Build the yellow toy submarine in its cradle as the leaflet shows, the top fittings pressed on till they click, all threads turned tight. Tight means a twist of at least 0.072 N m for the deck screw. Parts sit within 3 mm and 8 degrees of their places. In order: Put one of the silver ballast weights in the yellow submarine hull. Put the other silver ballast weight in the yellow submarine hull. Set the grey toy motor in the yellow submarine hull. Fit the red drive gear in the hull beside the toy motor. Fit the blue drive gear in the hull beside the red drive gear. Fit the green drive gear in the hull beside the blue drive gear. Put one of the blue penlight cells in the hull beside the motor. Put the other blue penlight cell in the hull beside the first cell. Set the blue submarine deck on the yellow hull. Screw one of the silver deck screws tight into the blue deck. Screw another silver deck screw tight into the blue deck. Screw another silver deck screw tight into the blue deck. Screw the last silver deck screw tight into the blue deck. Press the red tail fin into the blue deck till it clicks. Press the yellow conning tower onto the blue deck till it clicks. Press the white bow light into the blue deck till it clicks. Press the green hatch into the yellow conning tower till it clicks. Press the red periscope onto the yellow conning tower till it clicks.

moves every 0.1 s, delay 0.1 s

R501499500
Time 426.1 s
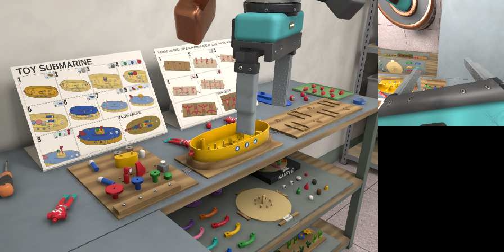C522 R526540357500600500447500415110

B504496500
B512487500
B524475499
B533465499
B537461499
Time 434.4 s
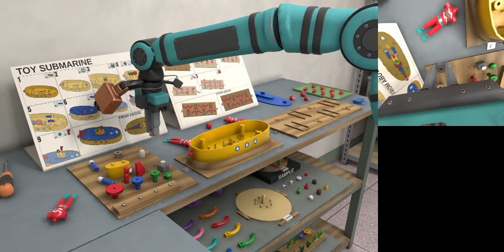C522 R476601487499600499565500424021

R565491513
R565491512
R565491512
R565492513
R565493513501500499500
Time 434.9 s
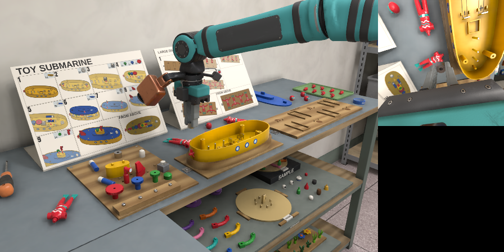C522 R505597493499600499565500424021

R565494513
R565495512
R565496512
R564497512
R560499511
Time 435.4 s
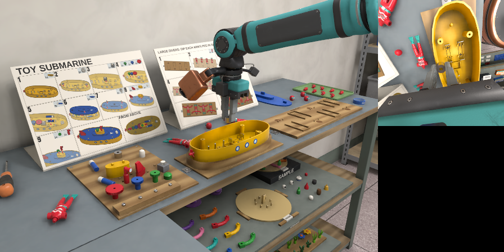C522 R533596500500600500565500424021

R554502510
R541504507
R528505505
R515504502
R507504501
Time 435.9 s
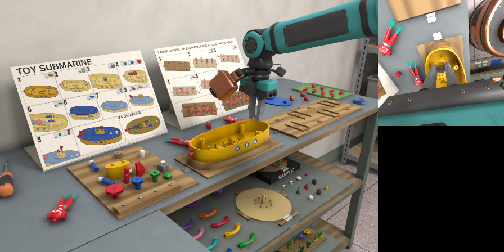C522 R553597504500600500565500424021

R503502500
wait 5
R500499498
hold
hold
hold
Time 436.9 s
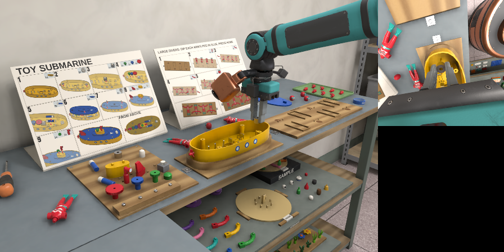C522 R554599504500600500565500424021

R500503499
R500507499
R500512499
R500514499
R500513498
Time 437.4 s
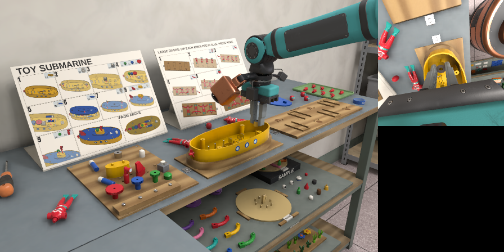C522 R554602504500600500565500424021

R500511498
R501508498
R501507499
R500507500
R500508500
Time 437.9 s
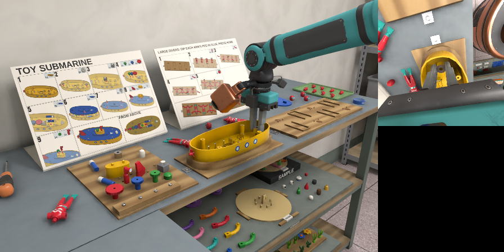C522 R554607504500600500565500424021

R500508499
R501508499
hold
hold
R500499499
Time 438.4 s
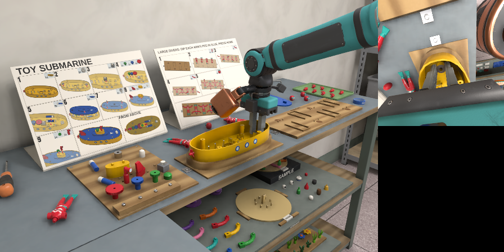C522 R554610504500600500565500424021

hold
hold
R500499499500500500510
R500499499500500500508
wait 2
R501497499
R501495499
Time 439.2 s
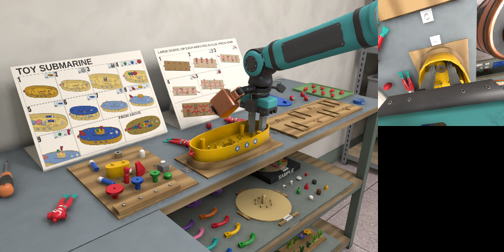C522 R554611504500600500565500424029

R500490499
R500484499
R498475498
R494467497
R481464494
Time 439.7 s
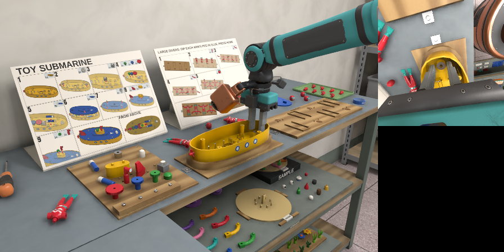C522 R554606504500600500565500424029

R464467489
R448474485
R440482484
R437490483
R437495483
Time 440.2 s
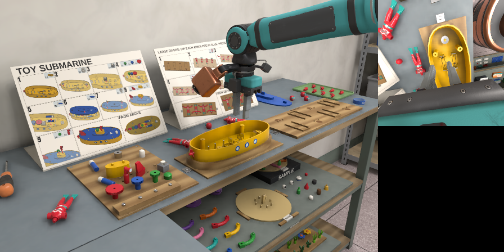C522 R537593499501600500565500424029

R437498482
R437501482
R436503482
R436504482
R436504483
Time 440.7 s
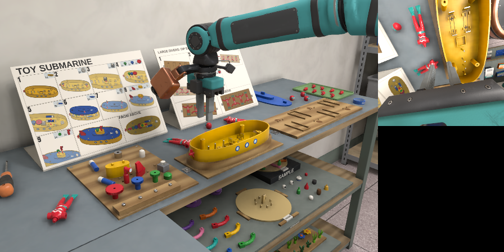C522 R509592492501600500565499424029

R437505483
R437506483
R437507482
R437508483
R438509483
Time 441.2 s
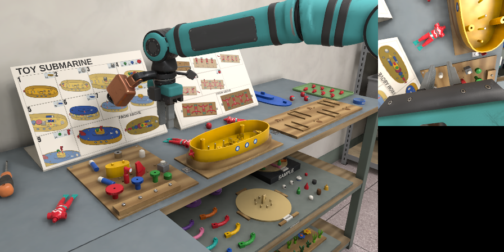C522 R480595484501600500565499424029

R440510484
R445510484
R455509487500500501500
R468508491
R481506495
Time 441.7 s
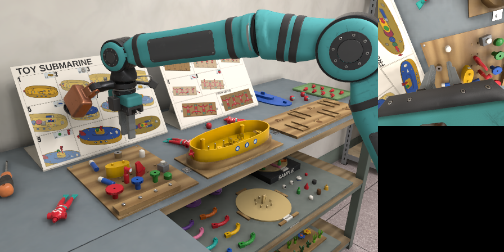C522 R454600476501600500565499424029

R491504497
R496503498
hold
hold
hold
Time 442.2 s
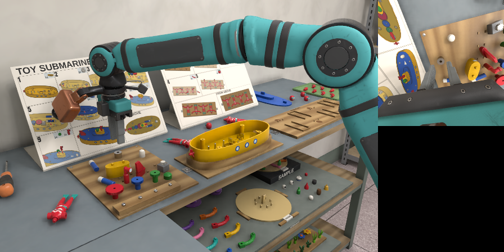C522 R449602475500600500565500424029

R502499501
hold
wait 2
R502498501
hold
hold
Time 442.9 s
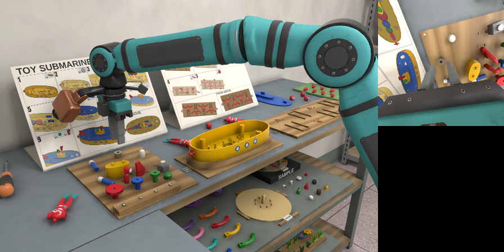C522 R449603475500600500565500424029

R501499500
hold
hold
R501507500500500500504
R501515500
R501522500
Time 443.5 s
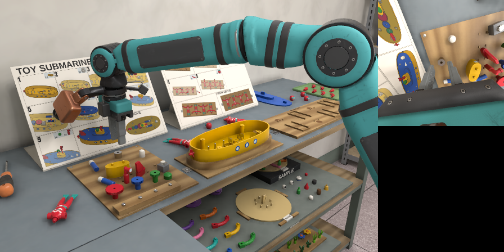C522 R449604475500600500565500424033

R501522500
R501517499
R501513499
R501507500
R501505500
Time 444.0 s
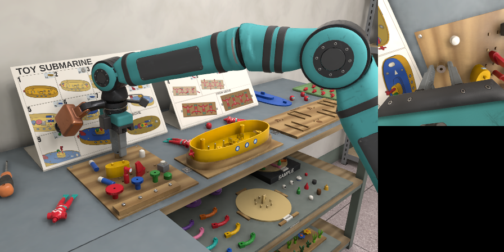C522 R449613475500600500565500424033

hold
hold
hold
R501498500500500500468
hold
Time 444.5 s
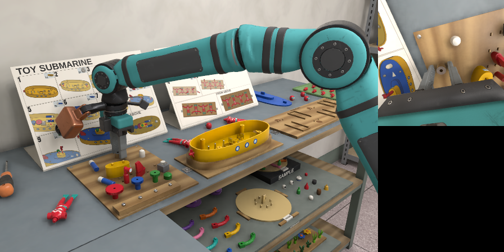C522 R449614475500600500565500424032

hold
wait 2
R501494500
R502488500
R503479500
R506472499
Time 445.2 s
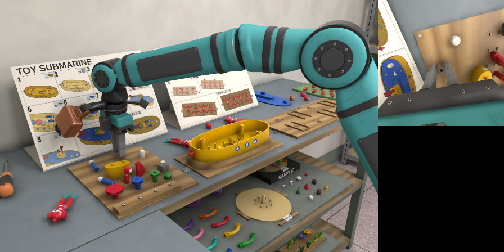C522 R449613475500600500565500424021

R516465497
R528461495
R543465493
R552472492
R558482490
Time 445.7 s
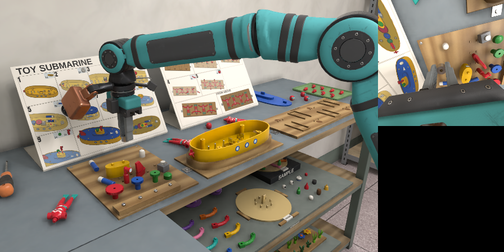C522 R458599474500600500565500424021

R560488490
R560493490
R560496490
R560499489
R560501490
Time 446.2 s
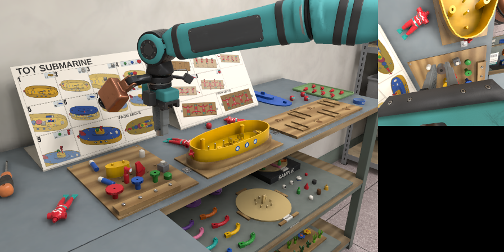C522 R484594470500600500565500424021

R554504490
R546506492
R533507494499500500500
R522507496
R511506498
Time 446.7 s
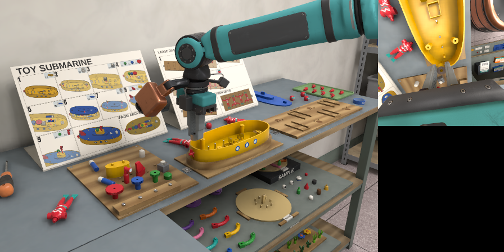C522 R506596466500600500565500424021

R505505499
hold
R502500499
hold
hold
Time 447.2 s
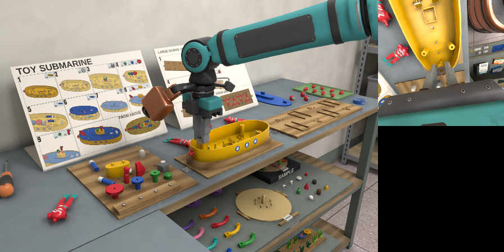C522 R509598466500600499565499424021

hold
hold
hold
R500499499
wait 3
R500503500
R500508500
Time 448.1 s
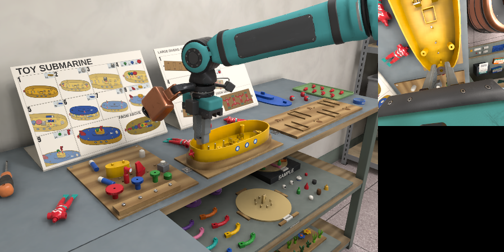C522 R509598466500600499565499424021

R500513500
R501515499
R501513499
R501511499
R501508500
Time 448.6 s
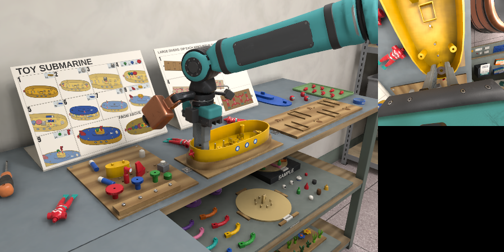C522 R509604466500600499565499424021

R501507500
R501507500
R500508499
R500509499
R501508500
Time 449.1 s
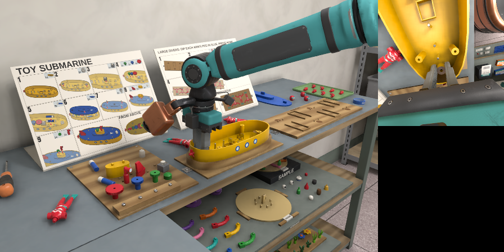C522 R509609466500600499565499424021

R501505500
hold
hold
R501499499501500500510
R501499499500500500508
hold
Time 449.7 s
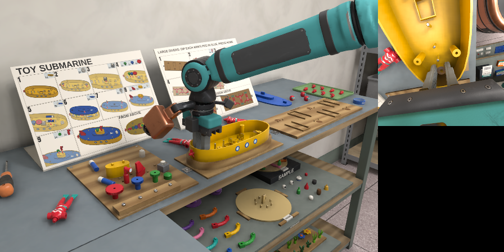C522 R509610466500600499565500424025

hold
hold
R501496500
R501492500
R501486500
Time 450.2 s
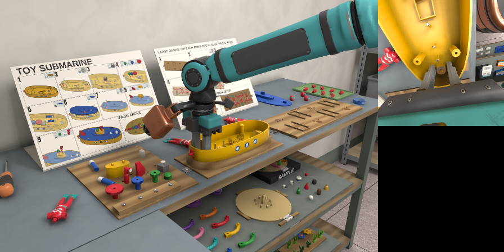C522 R509610466500600499565499424029

R500480499
R499472499
R496465498
R485462494501498500500
R471465488501496500500
